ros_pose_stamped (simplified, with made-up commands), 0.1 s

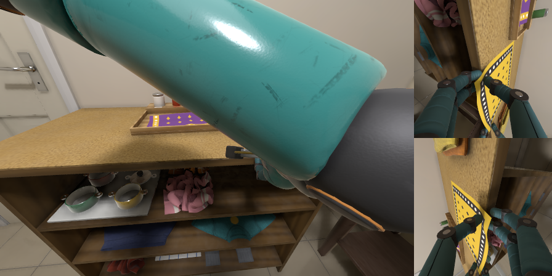R 469 -347 862, 76 28 -59, -56 -20 -81, 6, tips 0 -9 145, 12 21 147, -12 8 147. L 449 -129 861, 80 -16 -58, 56 -12 82, 2, tips 0 9 146, 12 -10 147, -12 -10 147. Base. Head 0 29. Camera 198 0 1042, 88 0 -48, 0 -100 0
right_pose: {position: {x: 0.4693, y: -0.3471, z: 0.8624}, orientation: {x: -0.730, y: 0.511, z: -0.257, w: 0.373}}
right_gripper: {position: 0.0063}
right_thumb: {thumb_x: 0.0000, thumb_y: -0.0093, thumb_z: 0.1454}
right_index: {index_x: 0.0115, index_y: 0.0207, index_z: 0.1467}
right_middle: {middle_x: -0.0115, middle_y: 0.0075, middle_z: 0.1471}
left_pose: {position: {x: 0.4490, y: -0.1291, z: 0.8610}, orientation: {x: 0.689, y: 0.561, z: 0.295, w: 0.353}}
left_gripper: {position: 0.0018}
left_thumb: {thumb_x: 0.0000, thumb_y: 0.0091, thumb_z: 0.1456}
left_index: {index_x: 0.0115, index_y: -0.0099, index_z: 0.1467}
left_middle: {middle_x: -0.0115, middle_y: -0.0098, middle_z: 0.1468}
base: {forward: 0.0000, left: 0.0000, turn_left: 0.000}
head: {pan: -0.002, tilt: 0.499}

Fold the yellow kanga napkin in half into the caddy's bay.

right_pose: {position: {x: 0.4673, y: -0.3471, z: 0.8604}, orientation: {x: -0.730, y: 0.512, z: -0.257, w: 0.373}}
right_gripper: {position: 0.0000}
right_thumb: {thumb_x: 0.0000, thumb_y: -0.0043, thumb_z: 0.1454}
right_index: {index_x: 0.0115, index_y: 0.0211, index_z: 0.1468}
right_middle: {middle_x: -0.0115, middle_y: 0.0015, middle_z: 0.1471}
left_pose: {position: {x: 0.4470, y: -0.1281, z: 0.8590}, orientation: {x: 0.689, y: 0.561, z: 0.295, w: 0.353}}
left_gripper: {position: 0.0000}
left_thumb: {thumb_x: 0.0000, thumb_y: 0.0041, thumb_z: 0.1456}
left_index: {index_x: 0.0115, index_y: -0.0049, index_z: 0.1467}
left_middle: {middle_x: -0.0115, middle_y: -0.0038, middle_z: 0.1468}
head: {pan: -0.002, tilt: 0.497}
